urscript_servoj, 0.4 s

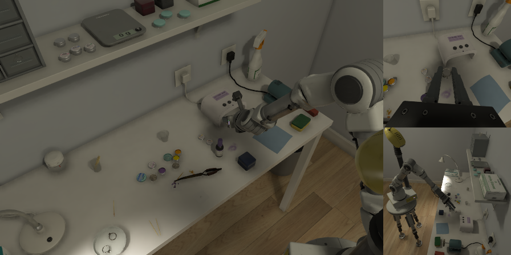R joints -28 35 14 113 49 -24 138, 528 351 122, 69 29 -67, 39 -92 1, 22. Torso joints 218. Camera -275 372 922, 68 10 -73, 14 -99 -1
servoj([-0.4962, 0.6070, 0.2371, 1.9784, 0.8630, -0.4106, 2.4096])
rq_move(184)
set_torso([0.218])

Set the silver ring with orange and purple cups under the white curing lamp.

servoj([0.0335, 0.8998, 0.5872, 1.8550, 0.0110, -0.3875, 2.5749])
rq_move(199)
